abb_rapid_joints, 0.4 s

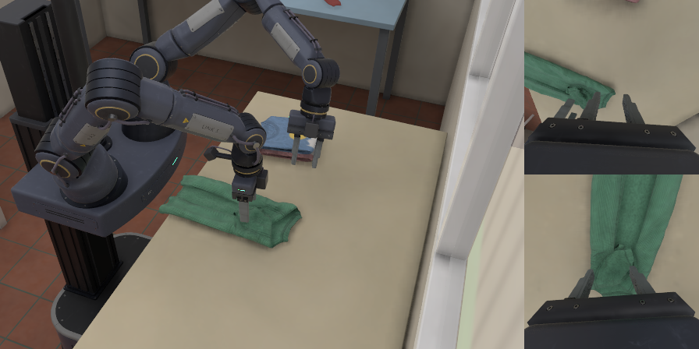R joints -3 40 21 101 -39 54 38, 454 -85 68, 0 3 -100, -14 99 3, 65. L joints 10 48 35 79 -29 64 -45, 545 68 117, -2 -32 -95, 97 24 -10, 41. Torso joints 489. Base. Camera 802 -975 996, -25 71 -65, 94 35 2
T_ROB_R: MoveAbsJ [-2.7,39.7,20.8,101.5,-38.7,54.0,38.5], vmax, fine, tool0;
T_ROB_R: g_MoveTo 64.8;
T_ROB_L: MoveAbsJ [9.9,47.7,35.2,79.0,-29.4,63.5,-45.2], vmax, fine, tool0;
T_ROB_L: g_MoveTo 40.8;
Set_torso [489.3];
Set_base [0.0,0.0,0.0];

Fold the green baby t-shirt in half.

T_ROB_R: MoveAbsJ [4.5,38.4,26.5,97.6,-37.4,58.5,14.9], vmax, fine, tool0;
T_ROB_R: g_MoveTo 56.2;
T_ROB_L: MoveAbsJ [9.5,49.0,35.7,77.8,-30.7,64.3,-49.1], vmax, fine, tool0;
T_ROB_L: g_MoveTo 43.8;
